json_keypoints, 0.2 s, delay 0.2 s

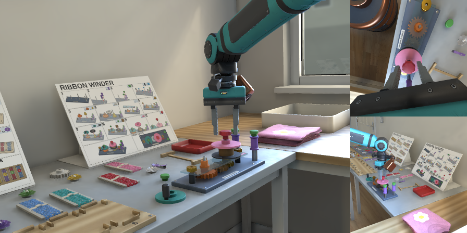R 566 -238 118, 0 1 -100, 82 57 1, 43. Camera -60 538 311, 72 -68 -15, -69 -72 -6
{"arm": {"points": [565.6, -238.4, 237.9, 540.1, -255.7, 117.7, 591.7, -219.6, 118.1]}}

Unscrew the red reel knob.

{"arm": {"points": [566.2, -236.8, 237.1, 536.7, -225.7, 117.1, 595.6, -248.0, 117.1]}}
